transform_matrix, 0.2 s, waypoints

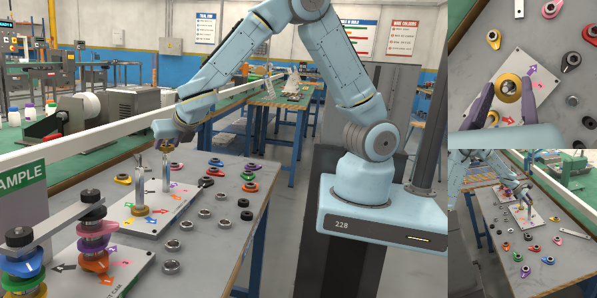R 210 -516 157, -42 -49 -77, -76 65 0, 43. Camera 1038 -144 404, -93 -26 -27, -28 96 6
matrix: -0.494 -0.764 -0.415 0.210 -0.588 0.645 -0.488 -0.516 0.641 0.003 -0.768 0.157; gripper: 0.043

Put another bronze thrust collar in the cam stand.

matrix: -0.494 -0.765 -0.414 0.211 -0.588 0.644 -0.489 -0.515 0.641 0.002 -0.768 0.144; gripper: 0.032
